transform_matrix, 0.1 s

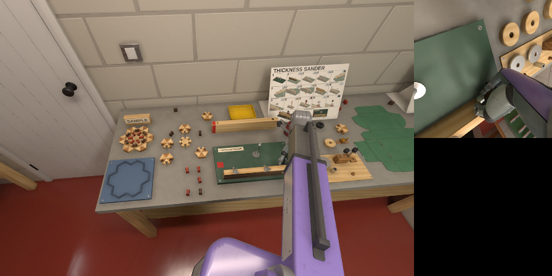R 558 12 45, -75 32 -58, 29 -64 -71, 7, tips 15 29 122, 15 67 123, 7 36 87, -9 32 79, -18 32 70. Base. Camera 27 195 829, 57 20 -80, 33 -94 0
matrix: 0.599 0.288 -0.747 0.558 0.701 -0.638 0.317 0.012 -0.386 -0.714 -0.584 0.045; gripper: 0.007; thumb: 0.015 0.029 0.122; index: 0.015 0.067 0.123; middle: 0.007 0.036 0.087; ring: -0.009 0.032 0.079; little: -0.018 0.032 0.070
base: 0.000 0.000 0.000

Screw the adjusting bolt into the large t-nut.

matrix: 0.599 0.287 -0.748 0.558 0.701 -0.639 0.316 0.013 -0.387 -0.714 -0.584 0.045; gripper: 0.002; thumb: 0.015 0.033 0.122; index: 0.016 0.064 0.123; middle: 0.007 0.036 0.086; ring: -0.009 0.032 0.078
